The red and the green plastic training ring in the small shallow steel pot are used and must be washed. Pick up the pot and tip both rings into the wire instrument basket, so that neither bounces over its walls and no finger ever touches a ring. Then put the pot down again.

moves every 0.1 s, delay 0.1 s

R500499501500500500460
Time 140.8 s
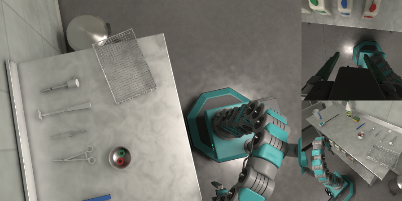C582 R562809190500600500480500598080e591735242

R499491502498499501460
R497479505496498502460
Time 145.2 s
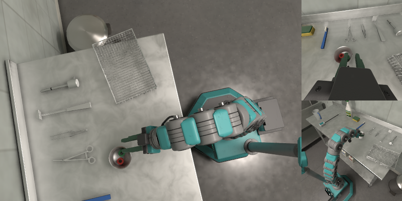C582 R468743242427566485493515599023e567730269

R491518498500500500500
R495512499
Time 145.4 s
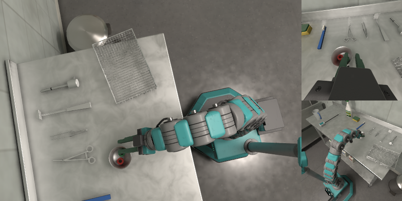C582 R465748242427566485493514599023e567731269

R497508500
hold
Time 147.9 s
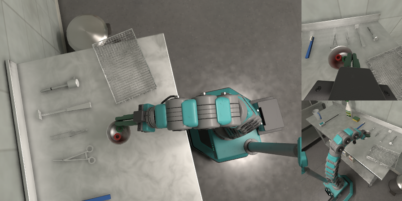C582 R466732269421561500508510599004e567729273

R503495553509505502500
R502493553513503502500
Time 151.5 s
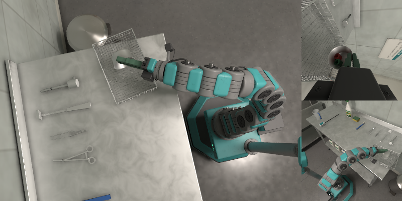C582 R466734315410529533472404508004e587736294

R502503490516493499500
R502501492517494499500
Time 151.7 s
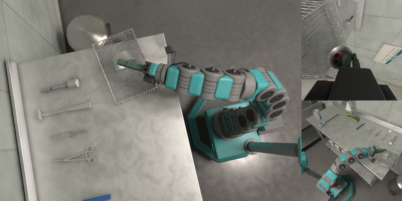C582 R467734313409526531471404494004e589737294

R503501492517494499500
R504501491517494499500
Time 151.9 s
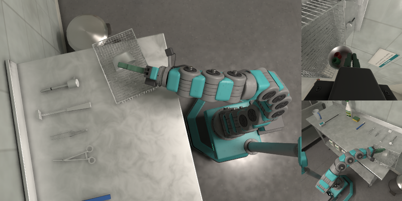C582 R467735311408522531471406480004e591738293

R505501492517495499500
R504501493515495499500
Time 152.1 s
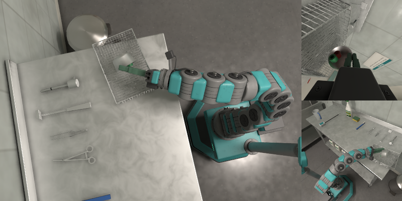C582 R468735309407520530471409470004e592738293

R503502494514496499500
R502502495512497499500
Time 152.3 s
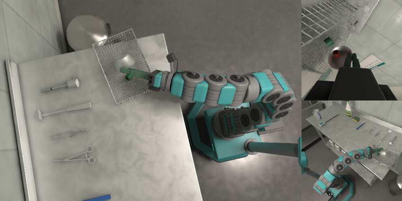C582 R469735307406516529472415456004e595739292

R502502496511497499500
R502502497508498500500
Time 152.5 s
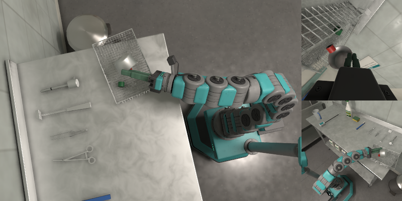C582 R470735306405514528472420447004e596739292

R501501498506498500500
R500501498
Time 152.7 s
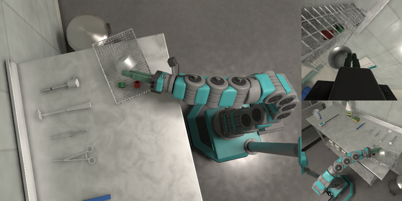C582 R470736306405512528473423442004e596740291

hold
hold
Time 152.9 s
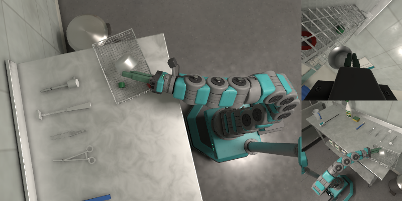C582 R470736305405512527473424441004e597740292

hold
hold
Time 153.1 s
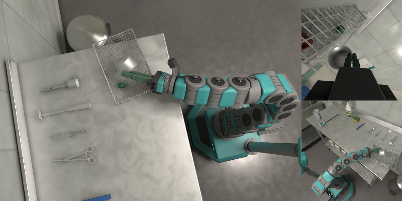C582 R470736305405512527473424441004e597740292

R500491501495501500500
R500482502489502500500
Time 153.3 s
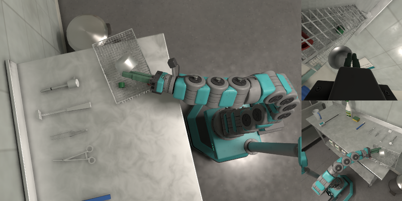C582 R470736305405513527473423442004e596739293

R499479499485502501500
R499479496483503501500
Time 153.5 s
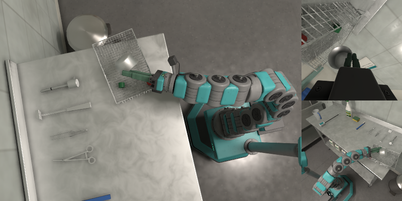C582 R470731306405516527473418450004e594738294

R498484493483503500500
R498486490482503501500
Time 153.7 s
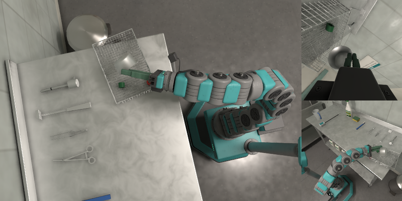C582 R470727305405519526472412462004e592736294

R498490488482503501500
R498493486482501500500
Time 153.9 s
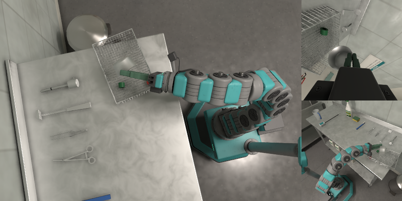C582 R470725302406522525472407476004e590734292

R498498484482501500500
R498499483482502500500
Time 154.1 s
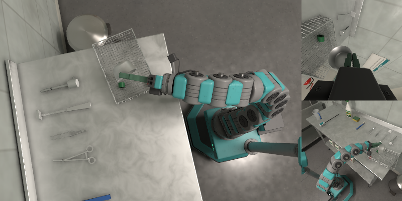C582 R469724299406525522472405489004e589733291

R497501481482501499500
R497502481482501498500
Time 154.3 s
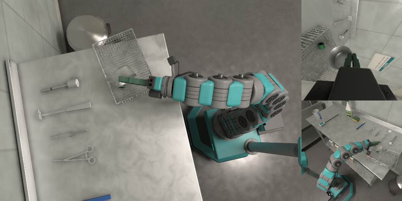C582 R469723296406527520472404500004e588733290

R497501482482502498500
R497498482482502499500
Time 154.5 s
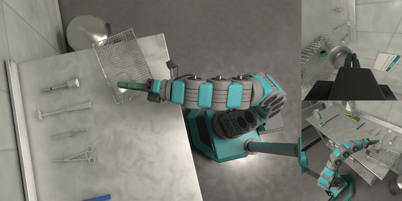C582 R468724291406531517471405514004e586732288

R498498481483502498500
R498500481483503497500
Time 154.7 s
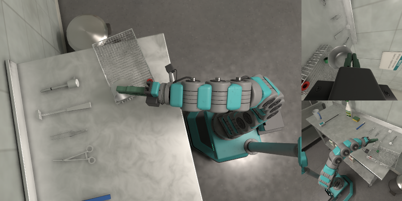C582 R467724286407535513470410531004e583731285

R497500481482503497500
R497501480482503497500
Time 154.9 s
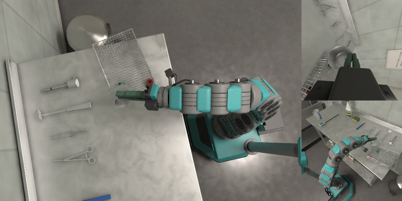C582 R467724282408539510469415543004e580730283

R498501480483504497500
R498500480483504497500
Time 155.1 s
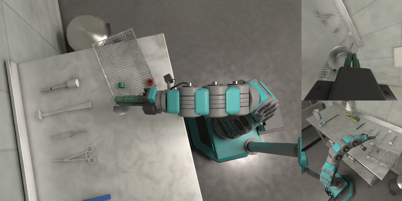C582 R466724277409542506468423555004e578729280

R497503480483504496500
R497506480483504495500
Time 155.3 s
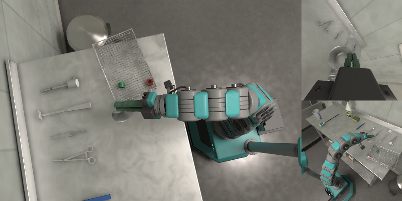C582 R466724274410544504469430564004e577729279

R498505480483505495500
R499505479483505495500
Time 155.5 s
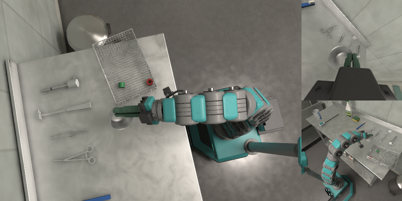C582 R465726268412548500468443576004e573729275

R499507478483505495500
R498506478484505494500
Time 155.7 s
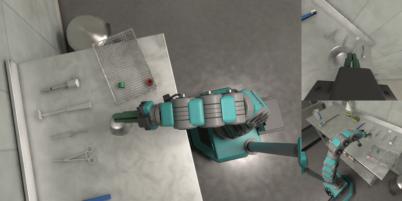C582 R464727263414552497470454584004e571728273

R498507477484505494500
R499509477484506493500
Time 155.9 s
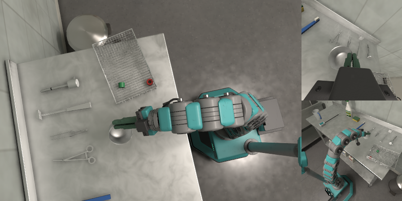C582 R464729258417555494471467590004e568729270

R501509478484507493500
R500513477485507493500
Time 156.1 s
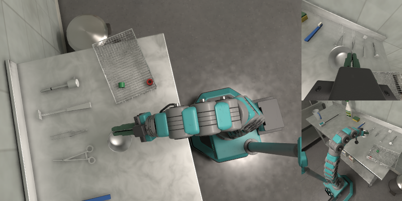C582 R463731252419558491475480595004e565729267

R500520479485507493500
R501524482486508493500
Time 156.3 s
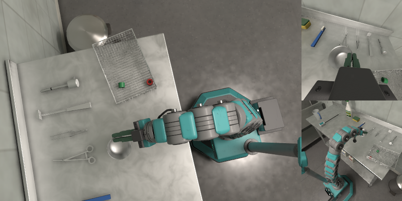C582 R463735247421561489480492598004e565729266

R503526487488507493500
R502527491490506494500
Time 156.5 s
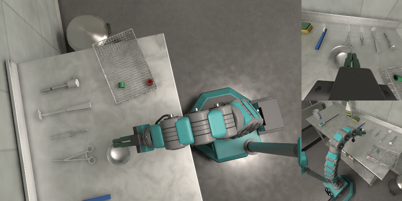C582 R463741243424563487486503599004e565730266

R502522496493504496500
R503517499496503497500e502504510
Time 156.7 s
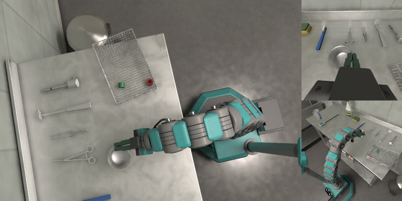C582 R463747241426565486491510599004e566731268

R502510501497502499500e501503508
R501507500
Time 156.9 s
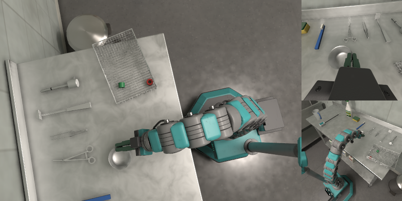C582 R464750241426566485492514599004e567731270

hold
hold
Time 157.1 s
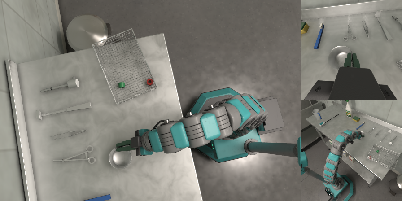C582 R464751241426566485493514599004e567731270

hold
R500500501500500499540
R501500501500500499540
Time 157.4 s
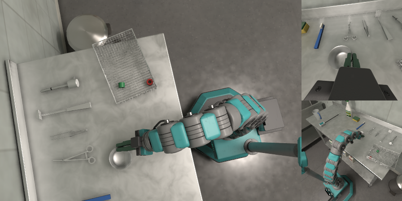C582 R464751241426566485493514599004e567731270

R501499501500500500540
R501498501500500501540
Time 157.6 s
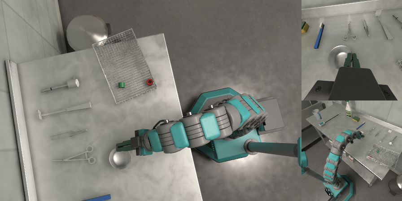C582 R464751241427567485493514599004e567731270

R501498501500500500540
R502496502500500500540
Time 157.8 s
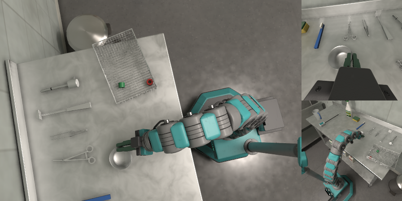C582 R464751241427566485493514599015e567731270

R506487503499500500540
R512476505500500500540
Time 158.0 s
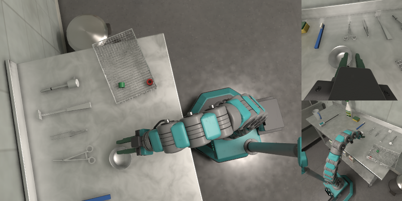C582 R464750241427566485493514599028e567731270

R523470507500500500540
R533468509500500500534
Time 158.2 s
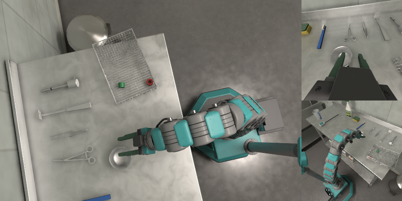C582 R468744242427567485493514599051e569729269

R539476509
R539485507
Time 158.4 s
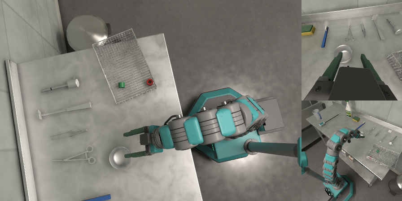C582 R476737244427566485493514599069e575727269

R531492507
R521494505
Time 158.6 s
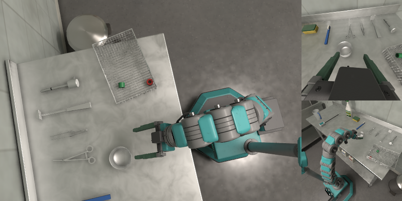C582 R483735245427566485493514599080e578727270

R510497503
R503498501
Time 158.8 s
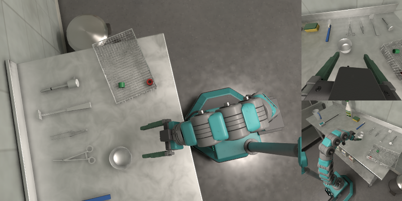C582 R488734246427566485493514599080e583726272

hold
hold
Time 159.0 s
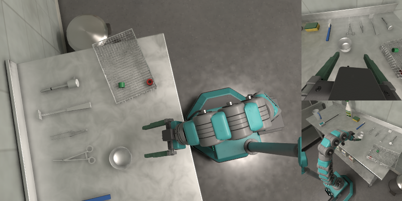C582 R489734246427567485493514599080e583726271

hold
hold
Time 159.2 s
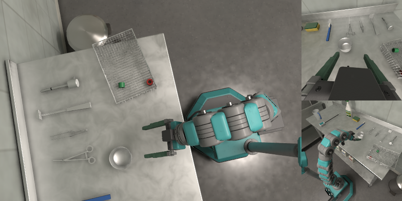C582 R488734246427567485493514599080e583726271

R500500502
hold
hold
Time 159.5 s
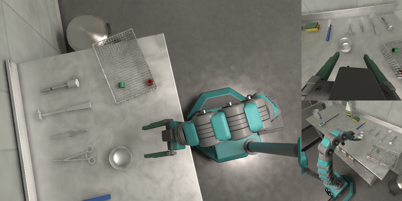C582 R488734246427567485493514599080e583726272

hold
hold
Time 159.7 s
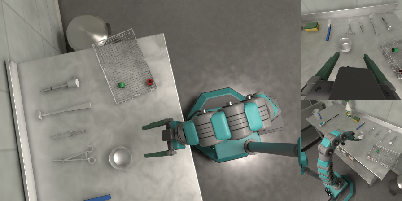C582 R488734246427567485493514599080e583726272

hold
hold
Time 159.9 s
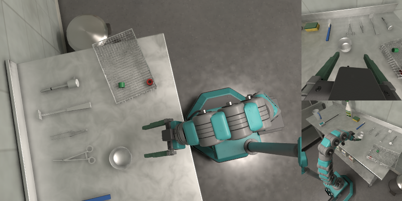C582 R488734246427567485493514599080e583726272

hold
hold
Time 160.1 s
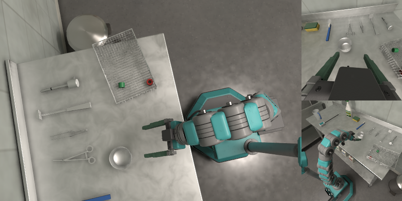C582 R488734246427567485493514599080e583726272

hold
hold
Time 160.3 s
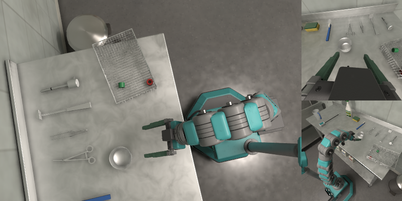C582 R488734246427567485493514599080e583726272

done
